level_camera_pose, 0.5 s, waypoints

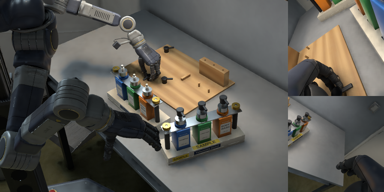R -90 776 763, 0 100 0, 92 0 38, 96, tips 15 -12 123, 21 106 124, 4 106 125, -13 107 122, -28 104 102. L -61 1133 1533, 0 100 0, -75 0 66, 19, tips 15 -30 124, 24 -63 126, 6 -63 125, -10 -40 66, -22 -39 60. Base. Camera 1160, -5 63 78, 100 7 0
R477694441500600500592500538096t500500500i500500500m500500500r500500500l500500500 L485783633500600500425500566019t500500500i500500500m500500500r500500500l500500500 B500500500

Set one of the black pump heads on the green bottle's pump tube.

L485777633500600500425500566001t501489497i499506498m500504498r500500497l501499498
